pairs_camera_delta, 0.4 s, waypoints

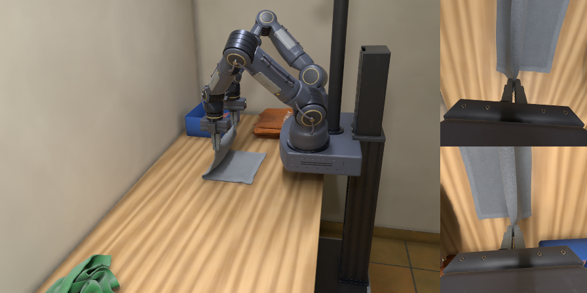R 66 -105 1811, 7 91 41, -95 -7 32, 3. L -15 1 1589, 5 91 41, 95 9 -31, 4. Base. Camera 809, -5 -91 -41

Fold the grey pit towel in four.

R: position x=+54 y=+42 z=-1 rotation rx=-1.0 ry=+1.3 rz=-2.6 grip=-3 | L: position x=+55 y=+42 z=+0 rotation rx=+0.6 ry=-0.8 rz=+0.9 grip=-4 | base forward=+0 left=-1 turn_left=+0.0
